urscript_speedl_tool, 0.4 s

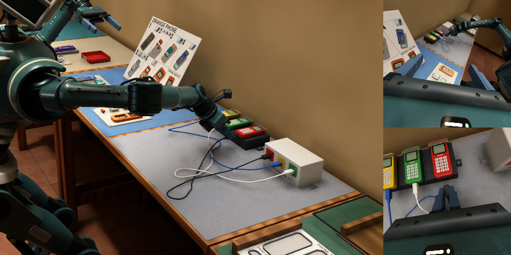R 144 727 1547, 57 76 32, 50 -2 -86, 11. L -305 484 1940, 70 37 -62, -64 -8 -77, 110. Base. Camera 782, 1 41 91, 100 -3 0

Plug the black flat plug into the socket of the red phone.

speedl(in_tool([0.015, -0.002, 0.012, 0.00, 0.00, 0.00]), a=5) # right
rq_move(255) # right
speedl(in_tool([0.000, 0.000, 0.000, 0.00, 0.00, 0.00]), a=5) # left
rq_move(0) # left
set_base([0.000, 0.000, 0.000])
